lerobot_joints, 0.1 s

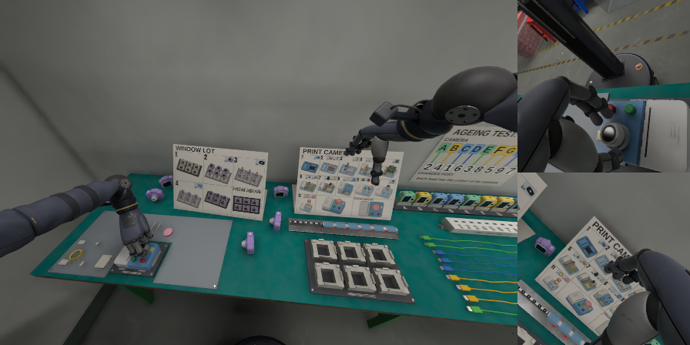R joints -4 119 20 126 95 -58 50, 451 -307 387, 0 0 -100, 100 0 0, 96, tips 15 -12 123, 21 106 124, 4 106 125, -13 107 122, -28 104 102. L joints 77 50 -100 67 114 -97 -142, 471 366 73, 0 0 -100, 92 40 0, 37, tips 15 -22 124, 24 -73 125, 6 -73 125, -10 -42 60, -22 -40 54. Torso joints 740. Base. Camera 135 -10 657, 76 -8 -65, -11 -99 0
{"right_j1.pos": -3.8, "right_j2.pos": 119.0, "right_j3.pos": 19.8, "right_j4.pos": 125.9, "right_j5.pos": 94.7, "right_j6.pos": -57.9, "right_j7.pos": 49.7, "right_grip.pos": 100, "right_thumb_x.pos": 14.9, "right_thumb_y.pos": -12.0, "right_thumb_z.pos": 123.1, "right_index_x.pos": 21.1, "right_index_y.pos": 105.6, "right_index_z.pos": 124.2, "right_middle_x.pos": 3.9, "right_middle_y.pos": 106.3, "right_middle_z.pos": 125.3, "right_ring_x.pos": -12.6, "right_ring_y.pos": 106.7, "right_ring_z.pos": 121.6, "right_little_x.pos": -28.2, "right_little_y.pos": 104.4, "right_little_z.pos": 102.2, "left_j1.pos": 77.2, "left_j2.pos": 49.6, "left_j3.pos": -100.2, "left_j4.pos": 66.9, "left_j5.pos": 113.8, "left_j6.pos": -97.2, "left_j7.pos": -141.7, "left_grip.pos": 38, "left_thumb_x.pos": 15.2, "left_thumb_y.pos": -21.5, "left_thumb_z.pos": 124.0, "left_index_x.pos": 24.1, "left_index_y.pos": -73.3, "left_index_z.pos": 125.3, "left_middle_x.pos": 6.4, "left_middle_y.pos": -73.0, "left_middle_z.pos": 125.2, "left_ring_x.pos": -10.4, "left_ring_y.pos": -42.0, "left_ring_z.pos": 60.0, "left_little_x.pos": -22.2, "left_little_y.pos": -40.3, "left_little_z.pos": 54.3, "t1.pos": 740.2, "forward.pos": 0.0, "left.pos": 0.0, "turn_left.pos": 0.0}

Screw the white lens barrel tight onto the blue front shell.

{"right_j1.pos": -3.7, "right_j2.pos": 118.9, "right_j3.pos": 19.7, "right_j4.pos": 126.0, "right_j5.pos": 94.6, "right_j6.pos": -58.0, "right_j7.pos": 49.7, "right_grip.pos": 100, "right_thumb_x.pos": 14.9, "right_thumb_y.pos": -12.0, "right_thumb_z.pos": 123.1, "right_index_x.pos": 21.1, "right_index_y.pos": 105.6, "right_index_z.pos": 124.3, "right_middle_x.pos": 3.9, "right_middle_y.pos": 106.3, "right_middle_z.pos": 125.3, "right_ring_x.pos": -12.6, "right_ring_y.pos": 106.7, "right_ring_z.pos": 121.6, "right_little_x.pos": -28.2, "right_little_y.pos": 104.3, "right_little_z.pos": 102.2, "left_j1.pos": 75.3, "left_j2.pos": 55.5, "left_j3.pos": -97.8, "left_j4.pos": 68.9, "left_j5.pos": 121.6, "left_j6.pos": -88.0, "left_j7.pos": -124.2, "left_grip.pos": 38, "left_thumb_x.pos": 15.1, "left_thumb_y.pos": -21.1, "left_thumb_z.pos": 124.0, "left_index_x.pos": 24.0, "left_index_y.pos": -73.5, "left_index_z.pos": 125.3, "left_middle_x.pos": 6.4, "left_middle_y.pos": -73.1, "left_middle_z.pos": 125.2, "left_ring_x.pos": -9.8, "left_ring_y.pos": -39.8, "left_ring_z.pos": 64.0, "left_little_x.pos": -21.2, "left_little_y.pos": -39.6, "left_little_z.pos": 57.4, "t1.pos": 740.7, "forward.pos": -0.1, "left.pos": 0.0, "turn_left.pos": 0.0}
